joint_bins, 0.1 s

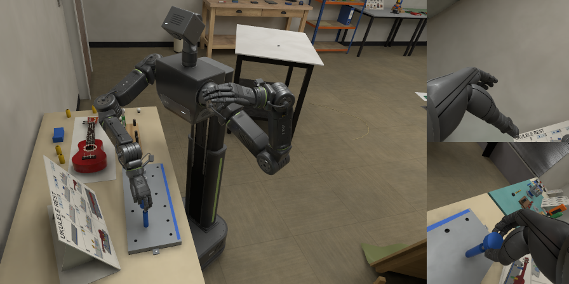R joints 71 -4 -90 74 68 -49 6, 456 220 974, 0 0 -100, 27 96 0, 29, tips 14 18 104, 20 59 105, 5 59 105, -9 36 47, -18 35 43. L joints -1 63 74 120 115 -74 19, 312 382 1432, 56 -63 -53, -67 4 -75, 81, tips 13 10 103, 18 -89 104, 3 -90 105, -11 -90 102, -24 -88 86. Torso joints 821. Base. Camera 900 891 1844, -62 -52 -58, -69 72 9

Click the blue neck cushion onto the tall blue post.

128 128 128 128 128 128 128 43 128 128 128 128 128 128 128 128 128 128 128 128 128 128 128 128 128 128 128 128 128 128 255 128 128 128 128 128 128 128 128 128 128 128 128 128 128 128 128 128 128 128
